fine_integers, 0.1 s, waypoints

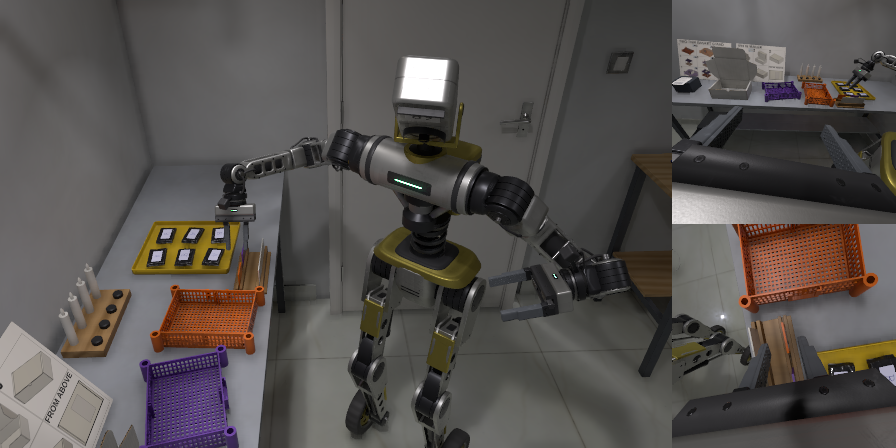R 264 -462 132, 34 26 -91, 62 -78 1, 39. L 275 310 345, 56 -79 -27, -83 -54 -14, 110. Base. Camera 1117 530 1070, -66 -49 -56, -59 81 -1
26425,-46235,13179,-27749,-9699,-6201,3878,27470,30995,34477,18565,-11456,15257,11000,0,0,0

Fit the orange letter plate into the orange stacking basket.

26471,-46191,12791,-27743,-9688,-6195,3578,27393,31048,34469,18565,-11452,15257,11000,19,4,3
